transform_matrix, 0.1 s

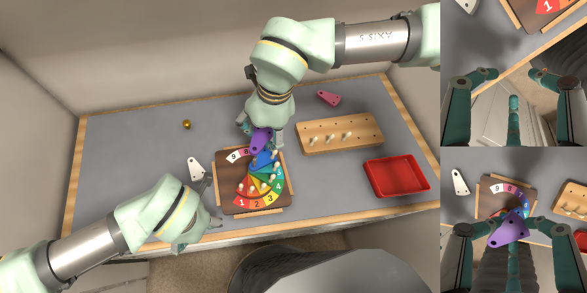R 508 -2 210, 1 0 -100, -42 -91 0, 41, tips 0 -29 147, 23 14 146, -25 14 146. L 372 218 124, 0 -1 -100, -28 -96 1, 55, tips 0 35 147, 30 -18 146, -31 -18 146. Base. Camera 284 151 683, 43 -9 -90, -30 -95 -5
right matrix: 0.908 -0.420 0.008 0.508 -0.420 -0.908 -0.001 -0.002 0.007 -0.002 -1.000 0.210; gripper: 0.041; thumb: 0.000 -0.029 0.147; index: 0.023 0.014 0.146; middle: -0.025 0.014 0.146
left matrix: 0.959 -0.285 0.002 0.372 -0.285 -0.959 -0.007 0.218 0.004 0.006 -1.000 0.124; gripper: 0.055; thumb: 0.000 0.035 0.147; index: 0.030 -0.018 0.146; middle: -0.031 -0.018 0.146
base: 0.000 0.000 0.000

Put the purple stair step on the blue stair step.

right matrix: 0.942 -0.334 0.005 0.503 -0.334 -0.943 -0.002 -0.001 0.005 0.000 -1.000 0.202; gripper: 0.026; thumb: 0.000 -0.014 0.141; index: 0.010 0.005 0.140; middle: -0.010 0.001 0.139
left middle: -0.030 -0.018 0.146
